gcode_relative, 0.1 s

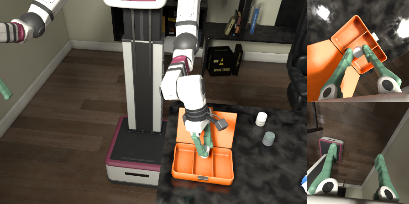R 532 -383 200, 0 0 -100, 0 -100 0, 100. L 569 303 94, 13 28 -95, 91 -42 0, 25. Camera 1148 225 724, -77 -11 -63, -14 99 0

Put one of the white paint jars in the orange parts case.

T2 G91 G1 X-0.6 Y0.5 Z-9.1 A0.0 B0.5 C-0.5 S0.0
